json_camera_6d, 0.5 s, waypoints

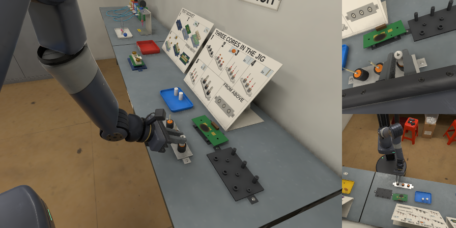R 31 77 600, 79 22 57, 34 62 -71, 18. Base. Camera 516, 3 -76 -64
{"arm": {"position": [0.031, 0.077, 0.600], "rotation": [0.510, -0.757, -0.409, 0.345, 0.616, -0.709], "gripper": 0.018}, "base": [0.000, 0.000, 0.000]}

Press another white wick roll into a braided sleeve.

{"arm": {"position": [0.031, 0.077, 0.601], "rotation": [0.526, -0.753, -0.395, 0.346, 0.614, -0.709], "gripper": 0.033}, "base": [0.000, 0.000, 0.000]}
